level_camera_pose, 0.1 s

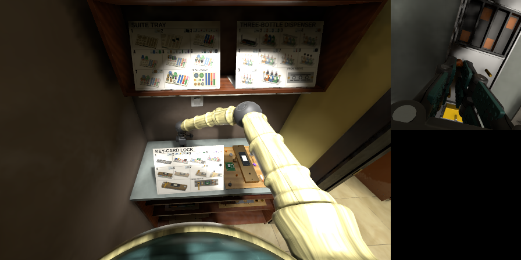R -98 813 708, 0 100 0, 5 0 -100, 11. Base. Camera 845, 0 65 76, 100 0 0
R476703427500600500505500400011 B500500500

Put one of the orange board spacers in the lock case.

R476703427500600500505500400026
